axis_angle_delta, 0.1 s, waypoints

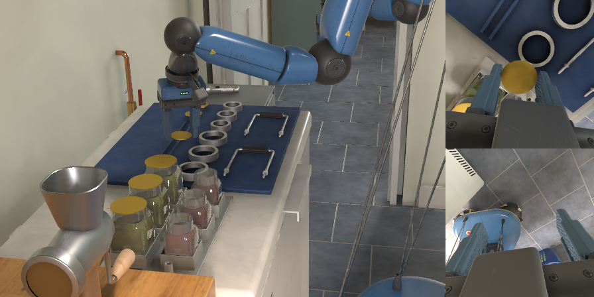R 506 -351 85, 0 0 -100, 0 -100 0, 94. L 382 514 130, 17 -6 -98, -58 -81 -5, 47. Base. Camera -558 1522 677, 58 -71 -40, -79 -62 -5

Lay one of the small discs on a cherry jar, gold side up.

right position: 0.0 -0.1 0.0
left position: -3.9 4.7 0.9; rotation: 0.37 0.28 0.88 0.9; gripper: 4.3
base: 0.0 0.0 0.0
